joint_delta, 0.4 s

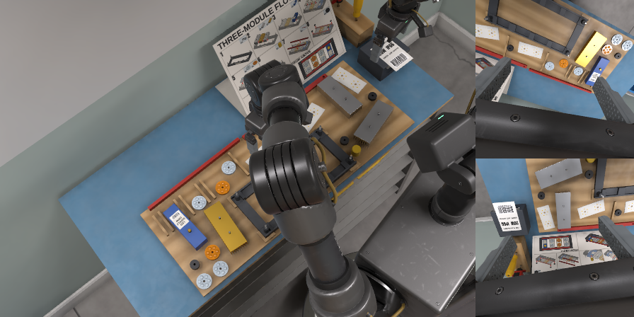R joints -15 138 23 127 -56 34 158, 396 -380 367, 5 2 -100, 4 100 2, 110. L joints 153 -4 -136 101 -27 53 -160, 456 30 412, 0 0 -100, 0 100 0, 110. Torso joints 777. Base. Camera 65 467 1499, 34 -28 -90, -76 -64 -9

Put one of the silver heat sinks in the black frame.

R614418368507481461420500 L500500500500500499500500 T501 B500500500
